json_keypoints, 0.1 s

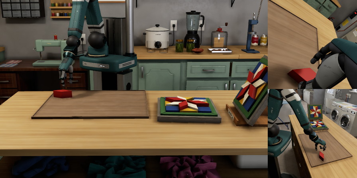R 451 91 87, 0 4 -100, 99 13 0, 33, tips 14 14 125, 15 79 126, 6 43 74. Base. Camera 1630 1239 506, -82 -50 -27, -52 85 -1
{"arm": {"points": [451.2, 85.8, 207.1, 425.0, 87.2, 87.1, 477.4, 94.2, 87.3], "thumb": [14.5, 13.5, 124.6], "index": [14.9, 79.4, 125.6], "middle": [6.1, 43.4, 73.9]}, "base": [0.0, 0.0, 0.000]}

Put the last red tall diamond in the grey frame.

{"arm": {"points": [456.9, 51.6, 204.1, 430.0, 54.3, 84.2, 483.0, 57.1, 84.1], "thumb": [14.6, 13.6, 124.6], "index": [14.8, 80.4, 125.5], "middle": [6.1, 43.5, 73.4]}}
